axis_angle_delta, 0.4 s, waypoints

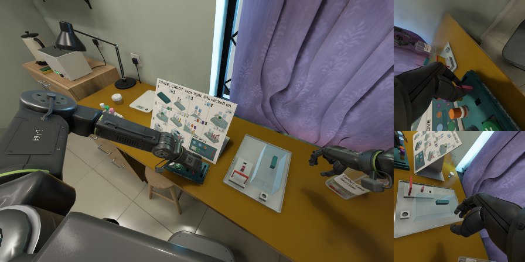R 419 -301 963, -1 0 -100, 88 47 -1, 23, tips 12 22 104, 20 57 105, 5 57 105, -8 34 55, -18 33 49. L 389 97 812, 28 -1 -96, 14 99 3, 0, tips 13 -31 104, 13 -47 105, 5 -38 53, -8 -35 47, -17 -32 45. Base. Head 14 49. Camera 129 19 1370, 64 16 -75, 25 -97 0

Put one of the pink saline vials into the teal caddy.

right position: 0.0 0.0 0.0; thumb: 0.0 -0.1 0.0; index: 0.0 0.1 0.0; middle: 0.0 0.0 0.0; ring: 0.0 0.0 0.0; little: 0.0 0.0 0.0
left position: 0.0 0.0 -1.2; thumb: 0.1 -1.3 -0.5; index: 0.2 1.4 -0.6; middle: 0.0 0.0 0.0; ring: 0.0 0.1 0.0; little: 0.0 0.0 0.0
base: 0.0 0.0 0.0
head: -0.2 0.0
